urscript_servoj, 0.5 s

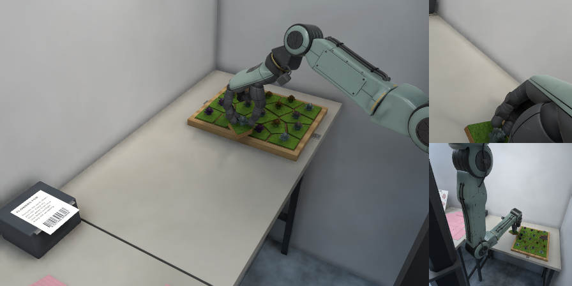R joints -17 -11 116 17 -72 -26, 441 185 100, -2 1 -100, 74 67 -1, 25, tips 19 34 149, 31 79 150, 8 78 150, -14 50 69. Torso joints 771. Base. Camera -337 622 671, 73 -33 -59, -40 -92 2
servoj([-0.2916, -0.1890, 2.0199, 0.2892, -1.2579, -0.4498])
rq_move(199)
set_thumb([0.019, 0.034, 0.149])
set_index([0.031, 0.079, 0.150])
set_middle([0.008, 0.078, 0.150])
set_ring([-0.014, 0.050, 0.069])
set_torso([0.771])
set_base([0.000, 0.000, 0.0000])

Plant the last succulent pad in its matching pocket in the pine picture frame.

servoj([-0.3453, -0.1038, 1.9392, -0.2055, -1.2235, 0.3376])
rq_move(232)
set_thumb([0.020, 0.040, 0.147])
set_index([0.030, 0.075, 0.149])
set_middle([0.008, 0.075, 0.149])
